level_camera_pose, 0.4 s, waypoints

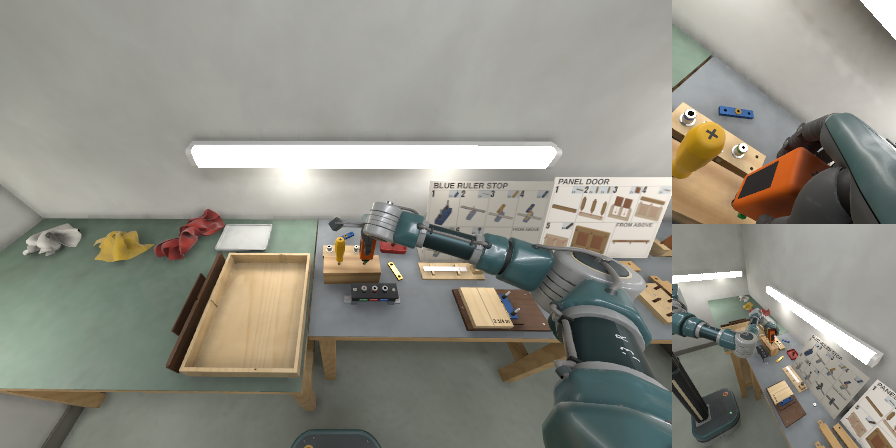R 92 531 447, 3 100 2, 4 -2 100, 52, tips 15 13 125, 21 80 125, 4 80 125, -13 80 122, -28 82 110. Base. Head 0 45. Camera 712, 0 71 70, 100 0 0
R523633362503600502504498600052t500500500i500500500m500500500r500500500l500500500 B500500500 E500500

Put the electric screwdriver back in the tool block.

R523620362503600502504498600056t500499500i500503500m500503500r500503500l500503500
